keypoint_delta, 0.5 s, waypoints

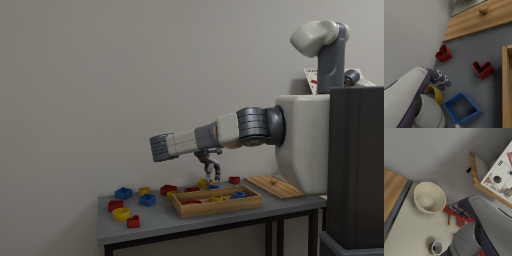R 654 140 1361, 0 100 0, -6 0 100, 96, tips 15 -12 123, 21 106 124, 4 106 125, -13 107 122, -28 104 102. L 92 415 1396, 0 100 0, -57 0 -82, 74, tips 15 -3 124, 24 -91 125, 7 -91 125, -10 -41 66, -21 -39 59. Base. Camera 1281, 0 11 99, 100 3 0

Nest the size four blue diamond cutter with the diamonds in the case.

R500500500 L500521500506500511492500491t500495500i500507500m500506500r500500500l501500500 B500500500
